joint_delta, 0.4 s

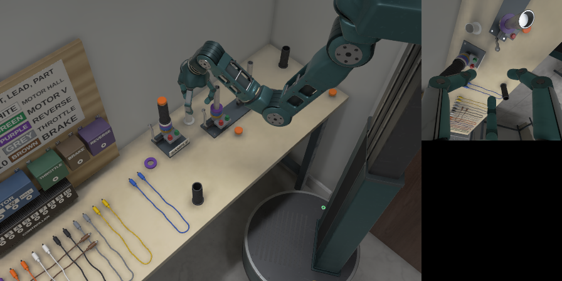R joints 6 18 113 -11 -96 -156, 495 -49 243, 0 12 -99, -84 53 7, 66, tips 0 -41 153, 36 21 153, -36 21 153. Torso joints 811. Base. Camera 210 829 1338, 15 -55 -82, -97 -24 -1

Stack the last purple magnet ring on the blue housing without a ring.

R377490531507512399501t500500500i500500500m499500500 B500500500
